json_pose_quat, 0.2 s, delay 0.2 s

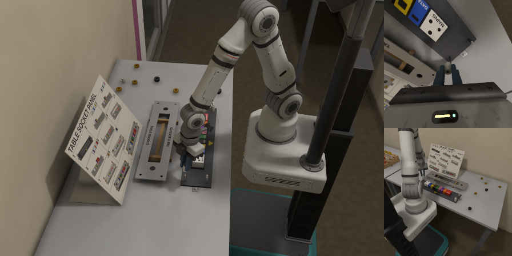R 374 257 87, 8 11 -99, -82 58 -1, 15. Base. Camera 179 1176 1145, 14 -72 -68, -98 -20 1
{"arm": {"position": [0.374, 0.257, 0.087], "rotation": [0.063, -0.458, 0.886, 0.029], "gripper": 0.015}, "base": [0.000, 0.000, 0.000]}

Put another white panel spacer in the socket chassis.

{"arm": {"position": [0.371, 0.265, 0.083], "rotation": [0.063, -0.473, 0.878, 0.035], "gripper": 0.000}}
